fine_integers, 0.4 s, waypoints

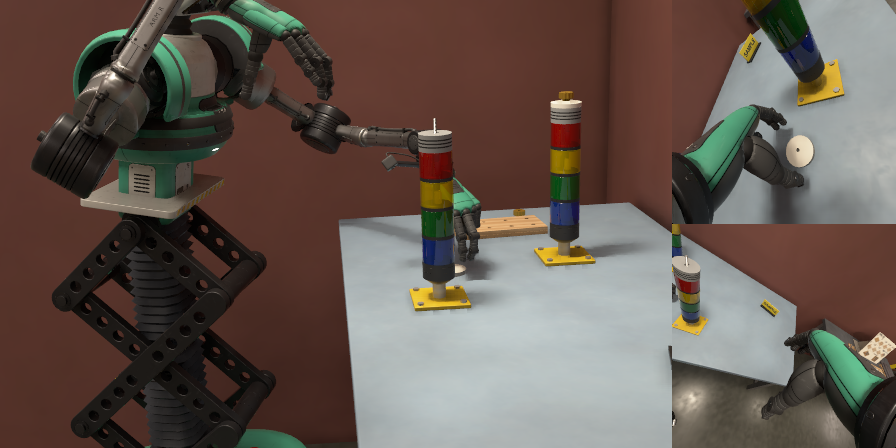R 379 -399 426, 0 1 -100, 100 0 0, 96, tips 15 -12 123, 21 106 124, 4 106 125, -13 107 122, -28 104 102. L 557 67 50, -1 0 -100, -65 76 0, 84, tips 15 3 125, 24 -96 125, 6 -96 125, -10 -40 66, -21 -39 60. Base. Camera 743 -1616 580, -23 94 -27, 97 23 -6
37924,-39945,42578,-22168,-22209,-56,9600,1495,-1208,12305,2111,10568,12423,395,10635,12531,-1254,10671,12162,-2815,10437,10222,55742,6733,5020,10892,-29410,-52,8377,1454,257,12466,2423,-9595,12534,600,-9647,12540,-978,-4041,6597,-2111,-3875,5988,0,0,0

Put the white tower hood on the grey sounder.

37878,-39939,42580,-22201,-22222,14,9600,1492,-1200,12307,2112,10562,12425,393,10631,12533,-1256,10666,12164,-2816,10434,10224,55777,6676,3951,10899,-29419,-34,8400,1460,247,12469,2417,-9552,12526,594,-9608,12537,-982,-4047,6470,-2087,-3868,5994,7,41,2
